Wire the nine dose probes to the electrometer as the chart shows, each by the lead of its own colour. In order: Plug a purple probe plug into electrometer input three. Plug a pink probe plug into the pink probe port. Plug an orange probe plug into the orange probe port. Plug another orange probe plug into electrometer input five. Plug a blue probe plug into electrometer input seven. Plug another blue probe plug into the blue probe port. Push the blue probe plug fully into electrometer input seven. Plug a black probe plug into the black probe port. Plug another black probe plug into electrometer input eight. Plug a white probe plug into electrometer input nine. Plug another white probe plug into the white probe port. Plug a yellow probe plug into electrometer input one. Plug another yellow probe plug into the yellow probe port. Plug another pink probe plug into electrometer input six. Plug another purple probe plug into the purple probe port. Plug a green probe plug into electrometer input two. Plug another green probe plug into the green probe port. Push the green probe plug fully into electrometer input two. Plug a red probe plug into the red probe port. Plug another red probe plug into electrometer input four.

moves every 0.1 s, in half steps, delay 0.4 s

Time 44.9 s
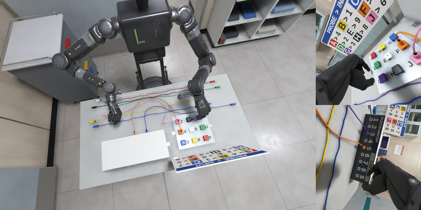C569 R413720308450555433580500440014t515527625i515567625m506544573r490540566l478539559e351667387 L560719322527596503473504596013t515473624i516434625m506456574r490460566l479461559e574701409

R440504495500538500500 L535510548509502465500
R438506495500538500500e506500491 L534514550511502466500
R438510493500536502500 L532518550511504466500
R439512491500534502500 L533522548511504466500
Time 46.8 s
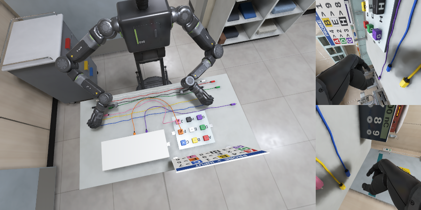C569 R376728307418555482521500402014t515527625i515567625m506544574r490540566l478539559e353671385 L580729349582555515482500598013t515473624i516434625m506456574r490460566l479461559e587699426

R502514502 L500514502
R502532502 L500530502
R502546502500502500500 L502546500
R502554500 L502556500
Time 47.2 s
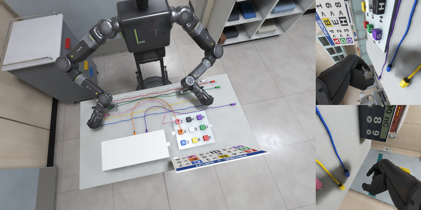C569 R376728306418555482521500402014t515527625i515567625m506544574r490540566l478539559e353671385 L580728349582555515482500598013t515473624i516434625m506456574r490460566l479461559e587699426

R504554501 L500556500e489512502
R502546502 L500546500
R502534502 L502534500
R502526500t500505500i500497500e509508494 L500528502t500497500i500503500
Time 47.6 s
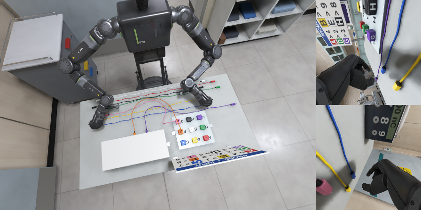C569 R376734307418555483521500402014t515527625i515567625m506544574r490540566l478539559e355674384 L580734349582555515482500598013t515473624i516434625m506456574r490460566l479461559e586700427

R500516500t499507500i500495500 L500518502t500495500i500505500
R500510500i500495500 L500512502t500495500i500505500
R500508502t500506500i501494500 L502508502t500495500i500505500
Rt501507500i501494500 L502508502t501495500i501506500
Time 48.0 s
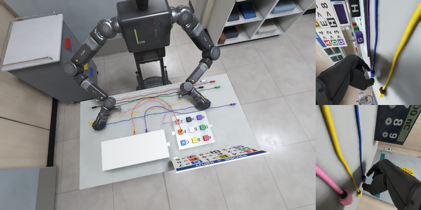C569 R376745307418555483520500402014t515527625i515567625m506544574r490540566l478539559e358679383 L581745349582555515482500598013t515473624i516434625m506456574r490460566l479461559e583703427

R502506502i501493500 Lt501495500i501507500
Rt501504498i501494498 Lt501494500i501508499
R500506502502500500500t502509496i502489496m500500498r500500498l501500499 Lt501496499i501507498
Rt502515494i503484494m500500497r500500497l501500497 L504510503t501491497i502512496m500500497r500500498l500500498
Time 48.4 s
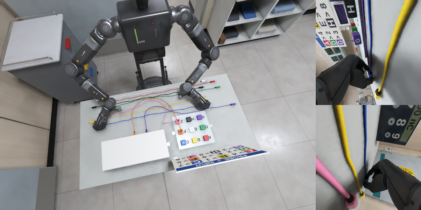C569 R376747306418555483520500402005t514533625i515563626m506544574r490540566l478539559e359680383 L580747349583554514482501598007t514468625i515437626m506456574r490460566l479461559e582704427

Rt502515495 Lt502486494i503517493r500500497l500500497
R501506504m500500497r500500497 Lt502485495i503518494m500500497l501500497
Rm500500497r500500497l501501498 Lt502485495i503519494m500500497r500500497l501499497
Rm500500497l501501498 Lm500500497r500500497
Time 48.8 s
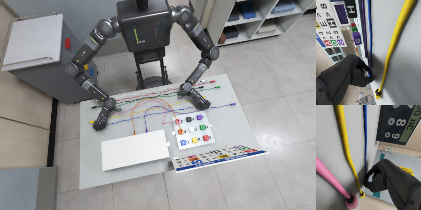C569 R376747306418554482520499402002t514536624i515562626m506544574r490540565l479539558e359680383 L580747349583554514482501598003t514466625i515439627m506456575r490460566l479461559e582704427

R501504504i503482494m500500497r500500497l500500498 L501506504t502485495i503519493m500500497l500500498
R503492505t502515495m500500497r500500497l500500498 L502496502t502484494i504520492m500500497r499500497l500500498
R507478504502498500500i503481493m500500497l500500498 L498480498502498502500m500500497l500500498
R514464503500490500500t501513495i503484494m500500497r500501498l500501498 L493460484498498510500m500500497r500499497l500499498
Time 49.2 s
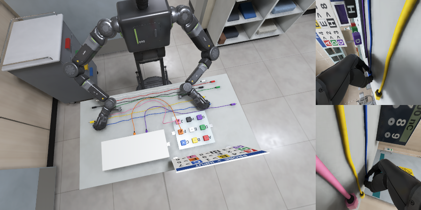C569 R376747306418554482520499402001t515537624i515562626m506544570r490540561l479540555e359680383 L580747348583554514482502598002t514464624i515439626m507456571r491460562l479461556e582704427

R521458506500482500500t500509497i502490497m500500497r500501498 L488446471496498520500t500487496i501512496m500500497l500499498
R529460508500474500500t499508498i501493498m500500497 L484442458492498527500t500491498i500508498m500500497r500499498
R535464509500466500500r499501499l500501499 L480444449491496533500m500499498r499499499l500499499
R541468511500462500500r499502500l500501500 L475448442490496537500
